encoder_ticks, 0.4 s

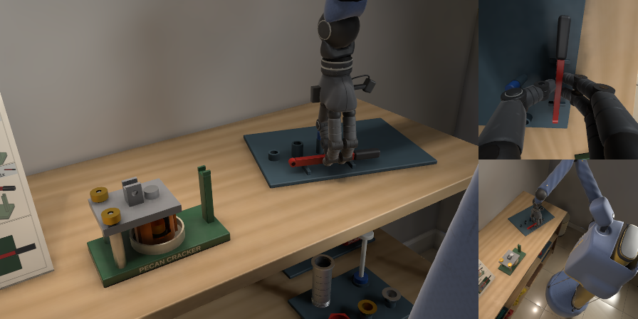R joints 126 27 -123 127 -60 17 21, 596 -94 44, -1 0 -100, -96 28 1, 6, tips 0 -14 176, 15 14 178, -15 13 178. Torso joints 570. Camera -75 464 481, 79 -40 -46, -47 -88 -4
3476,2358,647,3490,1367,2236,2284,6,0,-14,176,15,14,178,-15,13,178,570

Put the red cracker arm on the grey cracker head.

3518,2318,697,3475,1354,2304,2299,0,0,10,163,15,-5,169,-15,-7,169,569
